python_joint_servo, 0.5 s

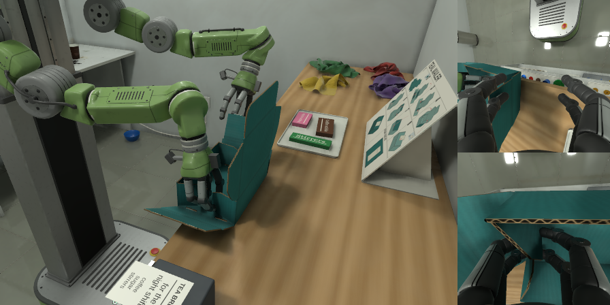R joints -17 -13 50 58 23 -100 -41, 518 -101 818, 23 -7 -97, 3 100 -6, 0, tips 18 1 142, 18 16 142, -18 6 140, -18 -10 141. L joints 19 -14 72 36 83 -143 -48, 453 215 901, -12 -49 -86, -2 87 -49, 90, tips 19 53 146, 18 -53 147, -18 -53 147, -18 53 147. Torso joints 764. Base. Camera 783 -632 1317, -32 80 -51, 92 39 2
right.servo_j([-0.289, -0.232, 0.869, 1.017, 0.408, -1.749, -0.714])
right.gripper.move(0.000)
right.move_thumb(0.018, 0.001, 0.142)
right.move_index(0.018, 0.016, 0.142)
right.move_middle(-0.018, 0.006, 0.140)
right.move_ring(-0.018, -0.010, 0.141)
left.servo_j([0.337, -0.246, 1.263, 0.632, 1.444, -2.487, -0.843])
left.gripper.move(0.090)
left.move_thumb(0.019, 0.053, 0.146)
left.move_index(0.018, -0.053, 0.147)
left.move_middle(-0.018, -0.053, 0.147)
left.move_ring(-0.018, 0.053, 0.147)
torso.move(0.764)
base.move(0.000, 0.000, 0.000)

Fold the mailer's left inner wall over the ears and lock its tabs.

right.servo_j([-0.294, -0.230, 0.852, 1.014, 0.387, -1.721, -0.716])
right.move_thumb(0.018, 0.011, 0.137)
right.move_index(0.018, 0.011, 0.142)
right.move_middle(-0.018, 0.000, 0.138)
right.move_ring(-0.018, -0.002, 0.138)
left.servo_j([0.263, -0.306, 1.333, 0.659, 1.421, -2.481, -0.768])
left.gripper.move(0.081)
left.move_thumb(0.019, 0.048, 0.146)
left.move_index(0.018, -0.048, 0.147)
left.move_middle(-0.018, -0.049, 0.147)
left.move_ring(-0.018, 0.049, 0.147)
